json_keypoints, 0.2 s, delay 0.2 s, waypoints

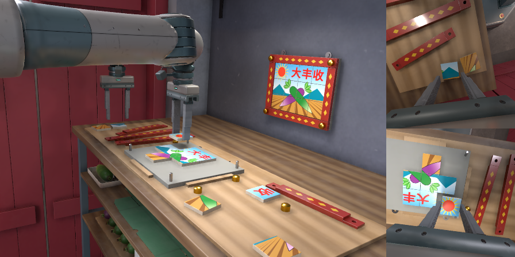R 655 180 65, 0 0 -100, -7 100 0, 57. L 547 562 53, 0 0 -100, -100 4 0, 65. Base. Camera 190 -777 350, 46 86 -24, 89 -46 4
{"right": {"points": [655.3, 180.7, 184.6, 658.0, 141.8, 64.8, 652.3, 218.5, 64.5]}, "left": {"points": [546.4, 562.0, 172.6, 504.2, 563.6, 52.5, 589.0, 559.8, 52.6]}, "base": [0.0, 0.0, 0.000]}

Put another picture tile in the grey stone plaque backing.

{"right": {"points": [655.9, 180.5, 184.9, 658.2, 146.5, 65.1, 653.4, 213.4, 64.7]}, "left": {"points": [545.9, 562.6, 160.2, 503.7, 564.8, 40.1, 588.6, 561.0, 40.3]}, "base": [0.2, 0.0, 0.001]}
